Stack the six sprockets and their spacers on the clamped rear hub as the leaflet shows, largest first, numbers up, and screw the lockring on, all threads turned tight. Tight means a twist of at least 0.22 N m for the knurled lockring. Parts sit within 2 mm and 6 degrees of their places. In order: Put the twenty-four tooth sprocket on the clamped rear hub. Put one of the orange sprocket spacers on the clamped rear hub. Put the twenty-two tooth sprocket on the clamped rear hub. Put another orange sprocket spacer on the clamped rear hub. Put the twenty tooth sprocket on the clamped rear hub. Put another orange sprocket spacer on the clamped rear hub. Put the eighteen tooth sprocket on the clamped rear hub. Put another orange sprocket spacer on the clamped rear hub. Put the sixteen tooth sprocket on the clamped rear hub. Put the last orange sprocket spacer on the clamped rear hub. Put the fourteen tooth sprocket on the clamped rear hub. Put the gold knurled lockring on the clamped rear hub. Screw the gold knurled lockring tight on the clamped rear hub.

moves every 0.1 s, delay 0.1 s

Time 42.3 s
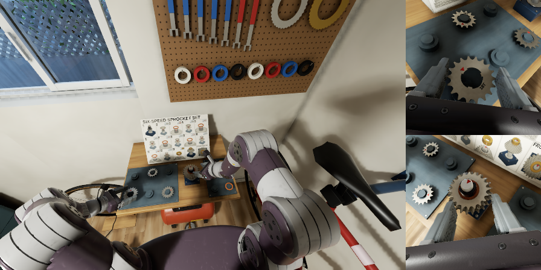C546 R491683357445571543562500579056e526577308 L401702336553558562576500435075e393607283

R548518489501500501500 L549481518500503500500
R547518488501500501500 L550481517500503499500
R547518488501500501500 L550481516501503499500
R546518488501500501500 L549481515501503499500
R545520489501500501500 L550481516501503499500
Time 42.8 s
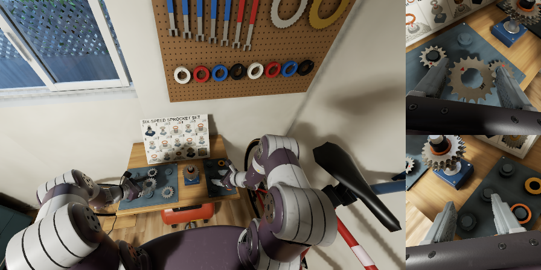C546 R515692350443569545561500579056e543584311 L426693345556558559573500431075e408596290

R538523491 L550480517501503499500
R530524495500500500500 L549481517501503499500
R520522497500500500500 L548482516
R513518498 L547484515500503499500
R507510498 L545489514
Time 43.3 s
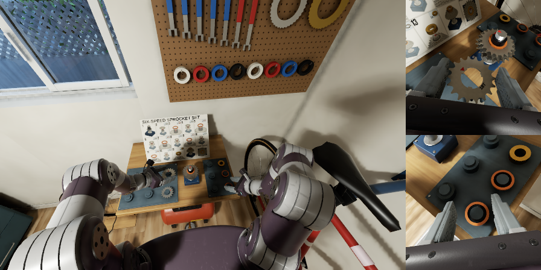C546 R530704347441567545561500579056e560596312 L452683354558558557570500428075e425588293

L542495514501502499500
L540499513501502499500
L537502512501502499500
R499499500501500500500 L531503510
L524502508500501500500
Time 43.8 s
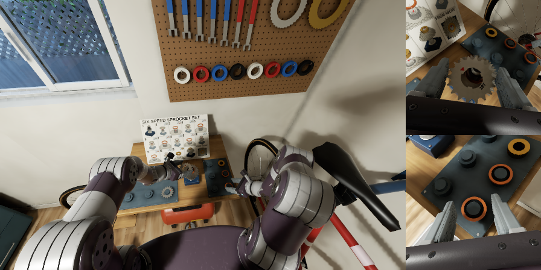C546 R531706347441567545561500579056e561599313 L473683362561558554567500425075e438588297

R500499499 L513500504500501500500
hold
hold
hold
hold
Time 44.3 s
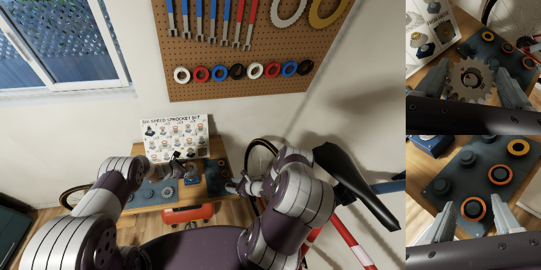C546 R532706347441567546561500579056e561599312 L478683363561558554566500425075e442590298

hold
R498499499 L499500499
hold
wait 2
L499500499
R498501500 L499502499
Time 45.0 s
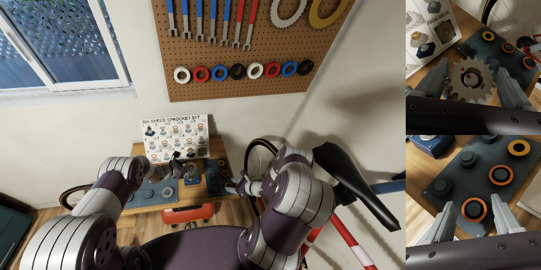C546 R531706347441567546561500579056e561599312 L478684363562557554566500425075e442590298

R497502500 L499503499
R497502500 L498504499
R498501500 L498504499
R498501499 L499504498
R497502499 L500504498
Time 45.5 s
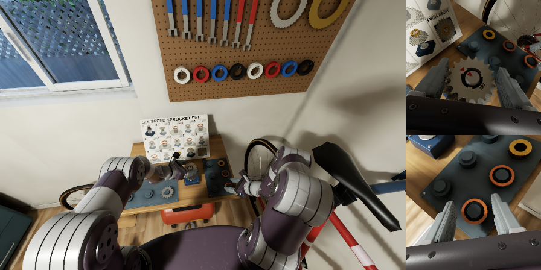C546 R530707348441567546561500579056e560600313 L478686363562557554566500425075e442592299

R497502499 L500504499
R498502500 L499504499
R499502500 L499503499
R498502500 L499504499
R498502500 L499504499
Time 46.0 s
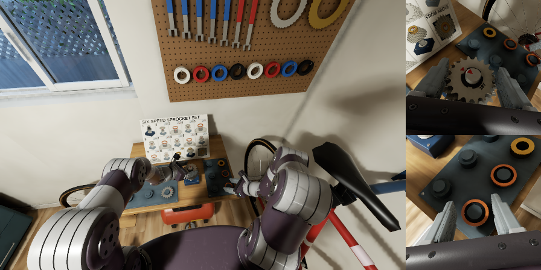C546 R529708348441567546561500579056e560601314 L478688363562557554566500425075e441594300

R498502500 L499504499
L499504499
L499503499
hold
hold
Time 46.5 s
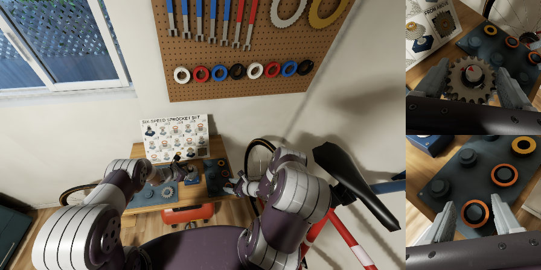C546 R529709348441567546561500579056e559602314 L478691363562557554566500425075e441596301

hold
R499499499500500500480 L499500499500500500513
R500499499500499500500 L498498498
L493493492
R499497498 L486487486500501500492
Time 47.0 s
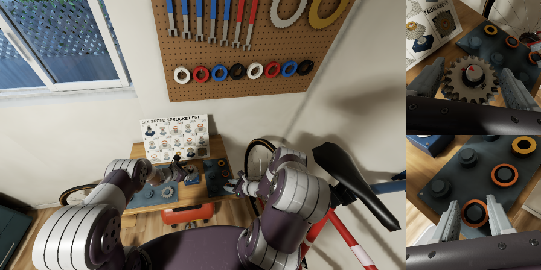C546 R529709348441567545561500580043e560602314 L478691363562557554566500425088e441596300

R497487499 L478484481500504500500
R493476500 L473486478500508500500
R478471505 L473495480500516500500
R462470510 L476506484500524500500
R453471513 L477513487500527500500
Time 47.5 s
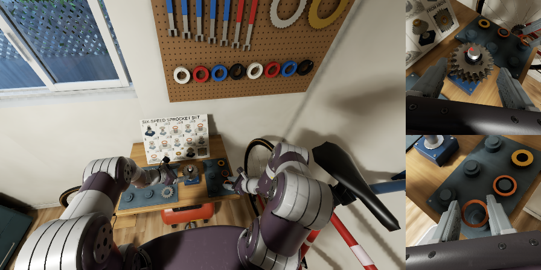C546 R525701350441567545561499579043e555594314 L466685355568557546556500417080e432590298

R452471513500500501500 L477515487500528501500
R452470512 L477515485499528501500
R453470511 L478514484499528501500
R454475510 L478514484500528501500
R455482511 L477516485500528501500
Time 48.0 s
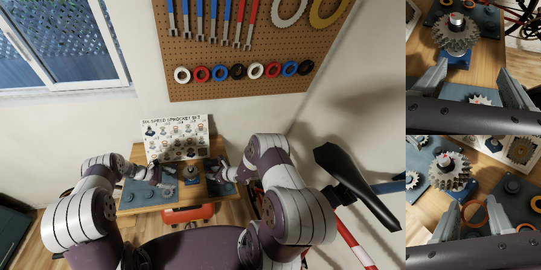C546 R501686356442568545561500579043e535581310 L455692347582557507508500400080e421601308

R456490511 L479521485499526501500
R459498511 L483525486499523501500
R466502509501500501500 L490524488500518501500
R475503505 L495520490500512500500
R487501502 L499511494500506500500
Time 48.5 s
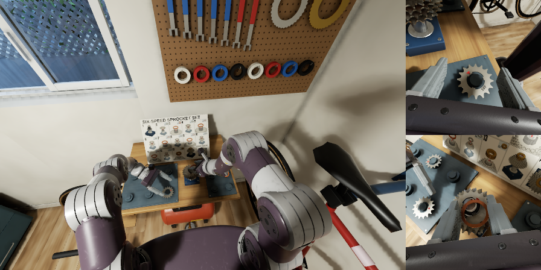C546 R479683363442567545561500579043e521580309 L445703340577557471465500406080e417618315

hold
L501499499501500501500
L501499499
hold
hold
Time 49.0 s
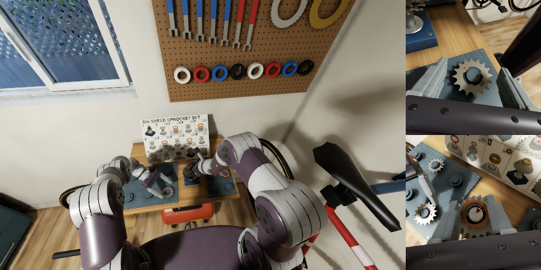C546 R475683364441567545561499579043e519582310 L444706339575557467460500408080e417621316

hold
L501499499
R502500499 L502499499
hold
R501499499
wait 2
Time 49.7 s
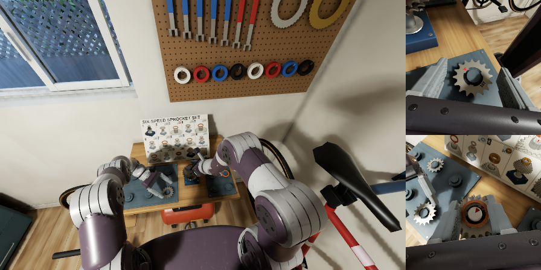C546 R475683364441567545561499579043e519582310 L445706339575557467460500408080e417621316

R501500499 L501500499
R500502499 L501501498
R500504499 L502502497
R500504499 L502503497
R501504499 L502502497
R501504499 L502502497
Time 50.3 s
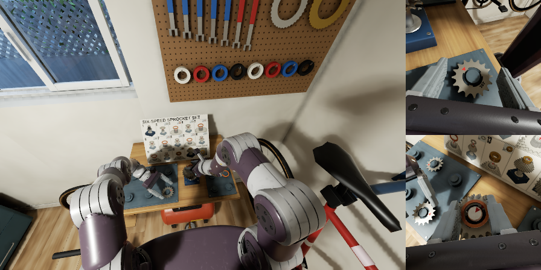C546 R475685364441567545561499579043e519583310 L445707338575557467460500408080e417621316

R501504499 L502502498
R500504499 L502503498
R500503499 L502503498
R501503499 L502503498
R501504499 L502502499
